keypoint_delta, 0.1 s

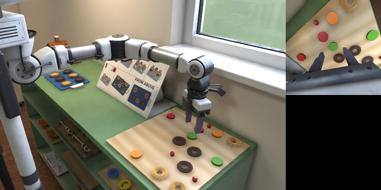R 184 492 711, 0 100 2, 32 2 -95, 61. Camera 560, 0 46 89, 100 0 0

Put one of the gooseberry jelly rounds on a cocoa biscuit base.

R502501501502501500502501500
